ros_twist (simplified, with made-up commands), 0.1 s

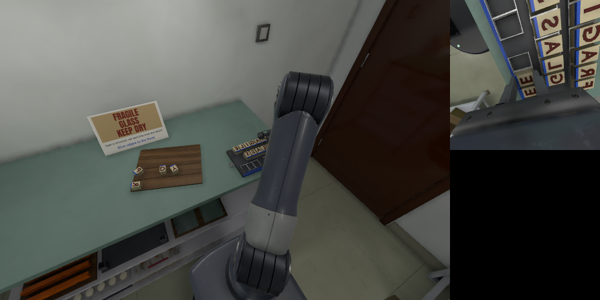R 413 -342 890, 0 -1 -100, 100 0 0, 34. Base. Head -26 47. Camera 13 117 1521, 61 -30 -73, -45 -90 0

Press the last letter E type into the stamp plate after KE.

twist: {linear: {x: 0.000, y: 0.000, z: 0.000}, angular: {x: 0.00, y: 0.00, z: 0.00}}
gripper: {position: 0.046}
cmd_vel: {linear: {x: 0.000, y: 0.000}, angular: {z: 0.00}}
head: {pan: 0.00, tilt: 0.00}
